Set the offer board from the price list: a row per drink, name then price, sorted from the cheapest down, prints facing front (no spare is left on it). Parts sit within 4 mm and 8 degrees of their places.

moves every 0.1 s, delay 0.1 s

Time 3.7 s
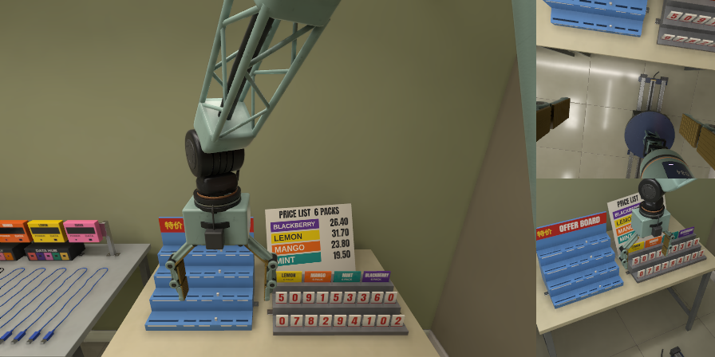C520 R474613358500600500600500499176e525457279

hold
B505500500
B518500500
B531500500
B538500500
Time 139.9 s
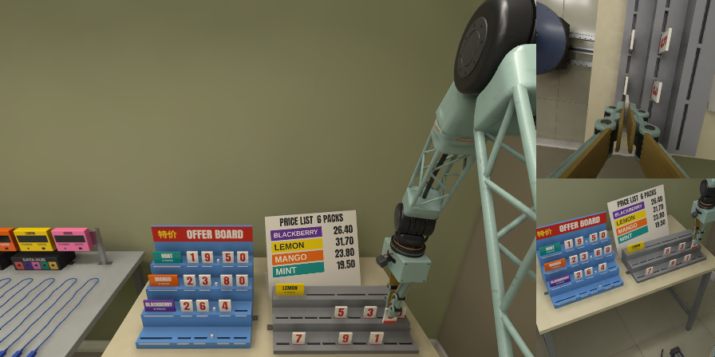C520 R597670403500600501501499600004e577487338

R446494507
R444500508
R444501508
R444501508
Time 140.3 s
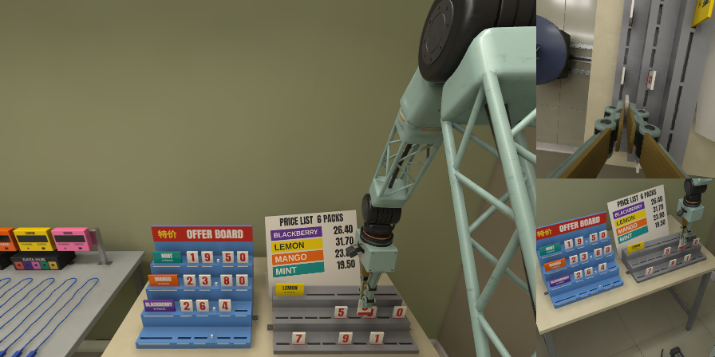C520 R574667406502600500501500600004e562486339

R445501507
R445501507
R444501508
R444502508
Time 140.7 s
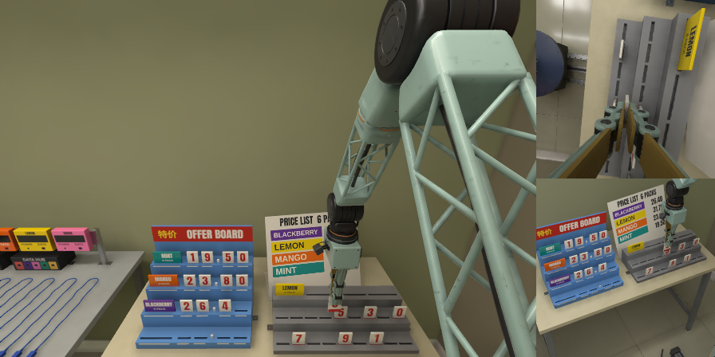C520 R549667409502600500501500600004e547486341

R444502507
R444502507
R444502507
R445502508
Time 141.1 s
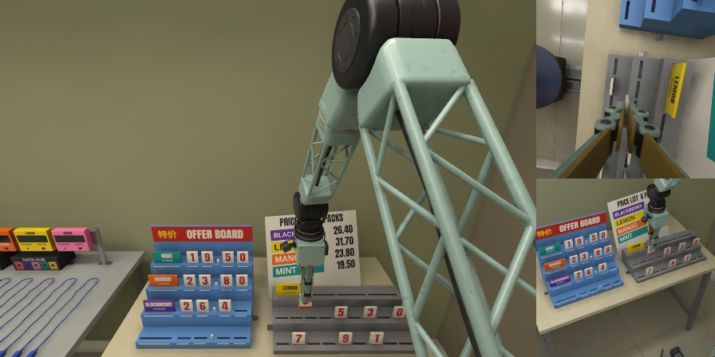C520 R525667413502600500501500600004e533489343

R445503508
R444504508
R444506508
R445507507
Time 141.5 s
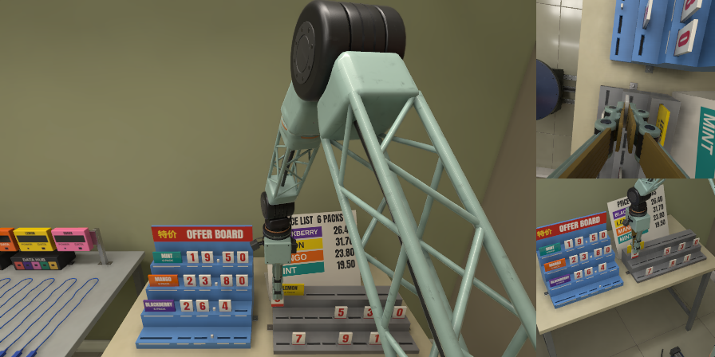C520 R501668416502600499501501600004e518494345

R446509508
R453511507
R462513505
R476514503
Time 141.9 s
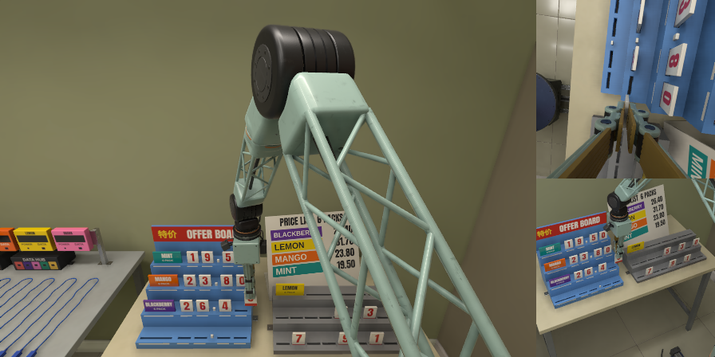C520 R479672419502600499501501600004e506500347

R489513502
R497509501
hold
hold
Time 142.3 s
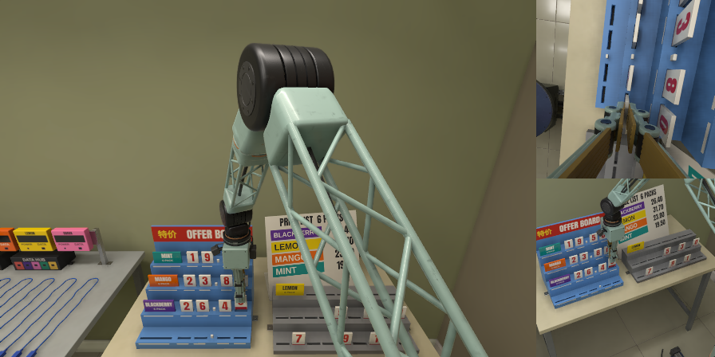C520 R474677420500600500501500600004e504503349

hold
R500503500
R500506500
R500510500
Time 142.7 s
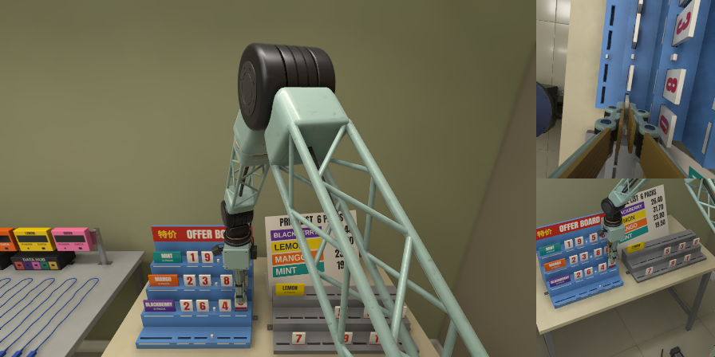C520 R474677420500600500501500600004e504503350

R500511500
R500510500
R500507499
hold
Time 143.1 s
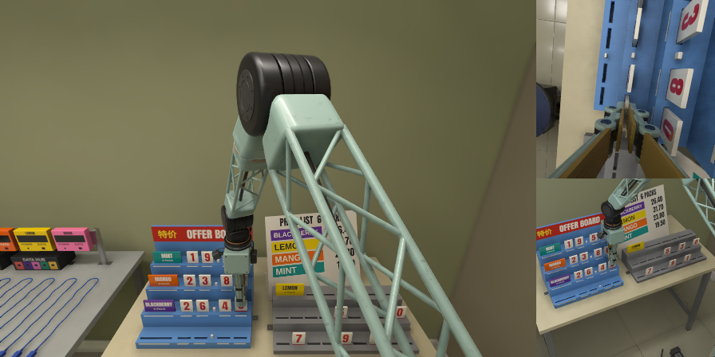C520 R474682420500600500501500600004e503506352

hold
R500501500500500500512
hold
hold
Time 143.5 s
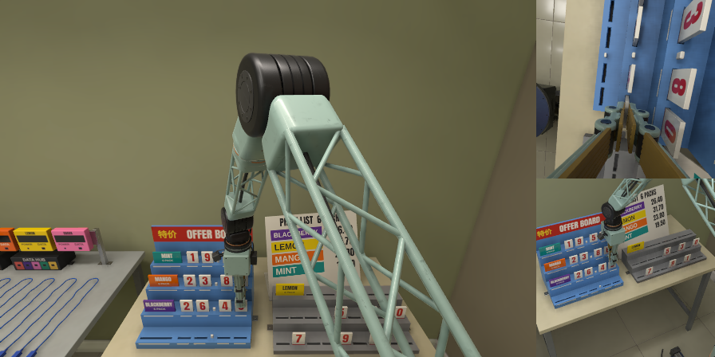C520 R474682420500600501501499600004e503505351

hold
hold
hold
R500498500
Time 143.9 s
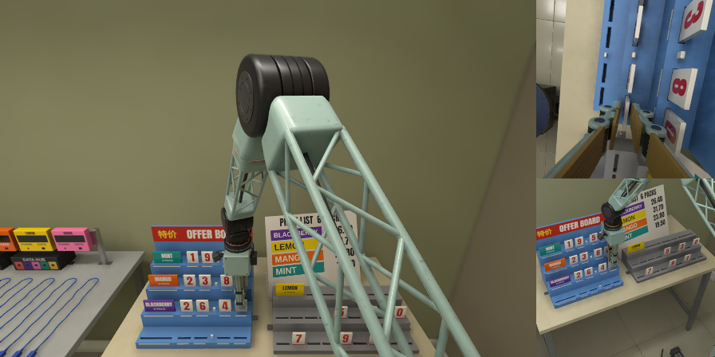C520 R474682420500600500501500600018e503506352

R500491500
R500482500
R502469501
R505459502
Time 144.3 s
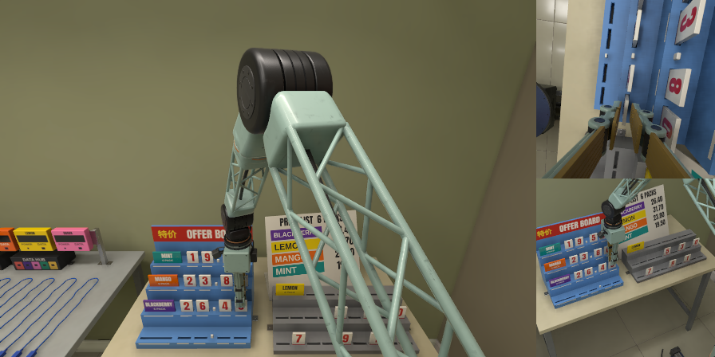C520 R474677420500600500501500600018e505501348

R513456505
R522462508
R533477512
R541490515499500500506
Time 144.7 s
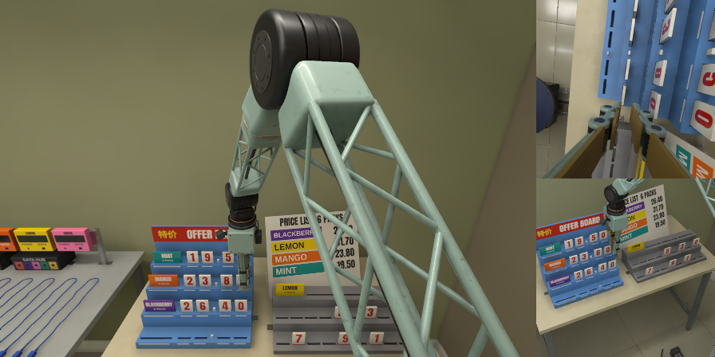C520 R482659423500600501501499600018e513493342

R546502518
R547508518
R547513517
R546517517
